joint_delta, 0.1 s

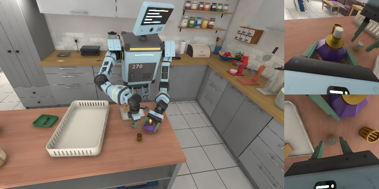R joints 82 25 -72 72 -113 90 -55, 564 -172 39, 0 1 -100, 99 15 0, 49. L joints 41 -6 -25 71 40 -35 143, 611 -70 26, 64 -67 -37, -72 -69 0, 80. Torso joints 481. Base. Camera 1198 -322 744, -79 24 -57, 25 97 6

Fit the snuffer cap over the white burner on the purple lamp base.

R488496494487492482494500 L500500500500498499501490 B500500500
